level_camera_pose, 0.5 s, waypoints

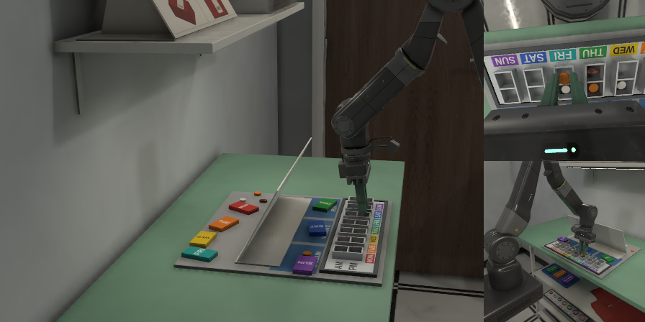R 276 591 1537, 13 99 -3, -25 0 -97, 17. Base. Camera 645, -1 29 96, 100 3 0
R569648634513599497475500403017 B500500500

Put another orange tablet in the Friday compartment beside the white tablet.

R569649634513599497475500403014
